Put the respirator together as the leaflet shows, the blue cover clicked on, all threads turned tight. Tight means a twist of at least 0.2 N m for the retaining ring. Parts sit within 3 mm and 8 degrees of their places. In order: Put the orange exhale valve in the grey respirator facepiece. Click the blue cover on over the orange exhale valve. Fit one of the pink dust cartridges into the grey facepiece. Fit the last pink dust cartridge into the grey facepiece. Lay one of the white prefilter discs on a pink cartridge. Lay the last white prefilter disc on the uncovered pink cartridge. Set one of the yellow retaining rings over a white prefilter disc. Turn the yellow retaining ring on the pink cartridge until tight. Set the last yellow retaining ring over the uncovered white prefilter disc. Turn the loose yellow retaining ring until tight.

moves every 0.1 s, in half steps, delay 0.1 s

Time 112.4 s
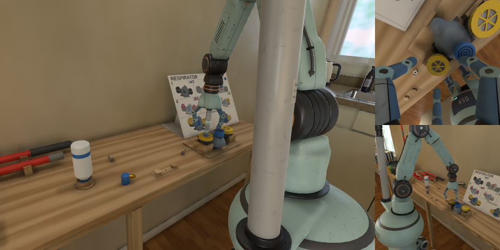C522 R524585450500600500587500451091t500447646i547527646m453526646e544453402

R500498500500390500500m502500500
R500500500500392500500
R500500500500388500500
R500500500498390500500
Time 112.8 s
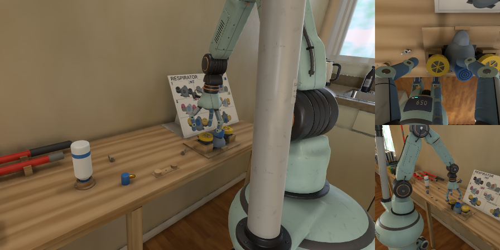C522 R524585450500600500596500529087t500449647i545526646m455526646e544453402

R500500500498396500500
R500504500500436500500
R500510500500476502500
R500516500
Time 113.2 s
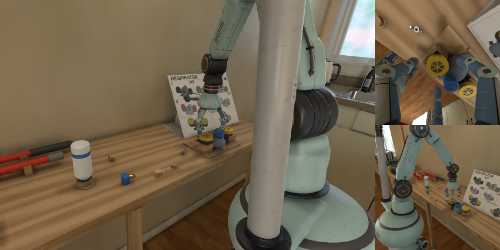C522 R524585450500600500555500583086t500449647i544526646m456526646e543453402

R500518500
R500512500
hold
hold
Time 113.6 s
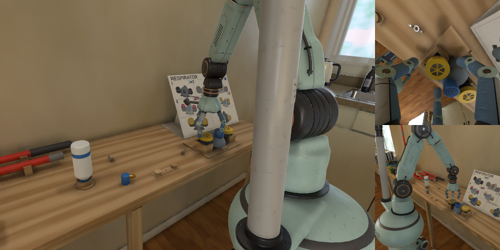C522 R524589450499600500554501584086t500449647i544526646m456526646e542455404

R502514500t500506500i495497500m505497500
R502524502t500512500i489494500m510493500
R502522502t500512500m510493500
R500512500t500512500i490494500m510494500
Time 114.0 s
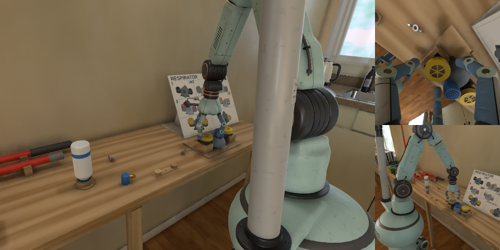C522 R525591450499600500554501584077t500454647i541523647m459524646e542456406

Rt500505499i494497499m506497499
R500500500500506500500t500520494i475485491m525486491
R500500500500542498500t500504499i496497499m504498499
R500500500500580498500t500520493i477487490m524486490
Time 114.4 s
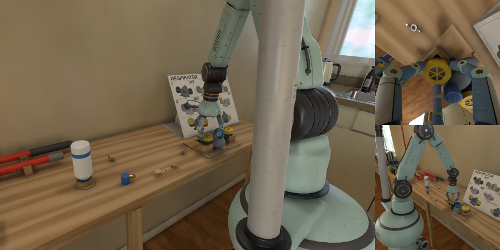C522 R525593450499600500555501583053t500465646i530517646m470518646e541457408

R500500500502598500500t500535484i461478476m539477476
R500500500502598500500t500539480i456476469m543474469
R500500502500578500500t500535482i459477473m540475473
R500500502500552500500t500531485i463478477m536477477
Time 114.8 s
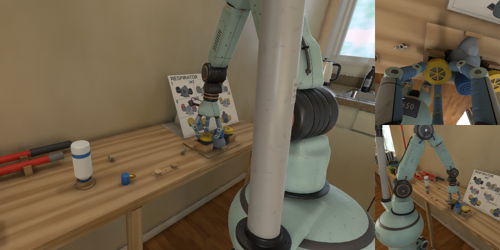C522 R525593450500600500595500532050t500467646i529517645m472518645e541457407

R500498500500530500500t500528488i467480481m533479481
R498498500500514500500t500526489i468480483m531480483
Rt500525490i469481484m530480484
R500500500500502500500t500524490i470482484m529480484
